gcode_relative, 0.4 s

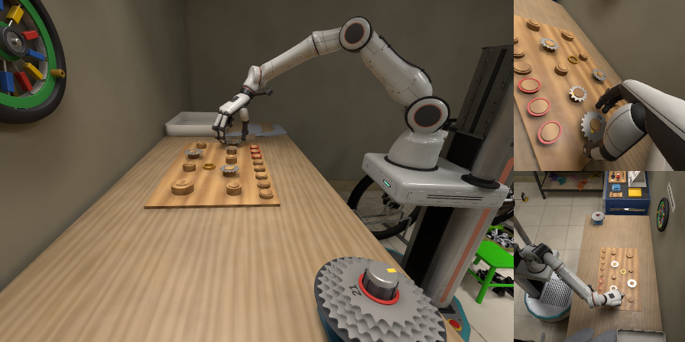R 737 -197 47, 1 1 -100, 80 60 2, 86, tips 22 13 177, 34 120 178, 8 120 178, -14 57 94, -30 55 85. Base. Camera 611 808 319, 1 -92 -39, -100 -3 3

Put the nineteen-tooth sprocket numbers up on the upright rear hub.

G91 G1 X0.5 Y-0.3 Z-6.6 A0.0 B0.0 C0.0 S85.5
